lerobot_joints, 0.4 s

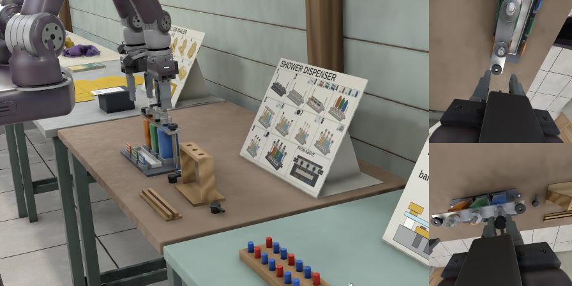R joints -32 30 31 86 0 33 30, 412 29 179, 0 0 -100, 2 -100 0, 25. L joints 5 25 29 105 0 21 -93, 402 216 171, -1 0 -100, -100 -4 1, 42. Torso joints 806. Base. Camera -170 -1814 615, 35 89 -28, 92 -38 -7
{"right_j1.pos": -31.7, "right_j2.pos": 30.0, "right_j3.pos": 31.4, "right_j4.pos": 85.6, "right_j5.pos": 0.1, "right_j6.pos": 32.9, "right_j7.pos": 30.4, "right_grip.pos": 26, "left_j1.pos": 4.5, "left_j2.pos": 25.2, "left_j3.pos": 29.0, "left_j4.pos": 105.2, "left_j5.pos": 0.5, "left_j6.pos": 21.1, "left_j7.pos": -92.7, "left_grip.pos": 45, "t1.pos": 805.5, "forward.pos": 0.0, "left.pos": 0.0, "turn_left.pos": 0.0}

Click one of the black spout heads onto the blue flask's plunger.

{"right_j1.pos": -31.7, "right_j2.pos": 30.5, "right_j3.pos": 31.6, "right_j4.pos": 85.4, "right_j5.pos": 0.1, "right_j6.pos": 32.4, "right_j7.pos": 30.5, "right_grip.pos": 0, "left_j1.pos": 4.5, "left_j2.pos": 25.2, "left_j3.pos": 29.0, "left_j4.pos": 105.2, "left_j5.pos": 0.5, "left_j6.pos": 21.2, "left_j7.pos": -92.8, "left_grip.pos": 45, "t1.pos": 805.5, "forward.pos": -0.1, "left.pos": 0.0, "turn_left.pos": 0.0}
